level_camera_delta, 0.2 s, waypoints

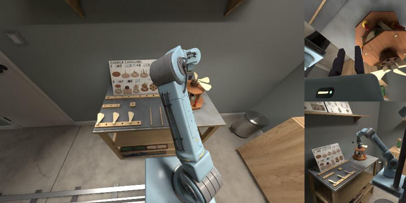R 210 442 570, -4 100 0, 36 1 93, 26. Base. Camera 660, 0 73 68, 100 0 0

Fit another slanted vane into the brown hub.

R442514480500478500500
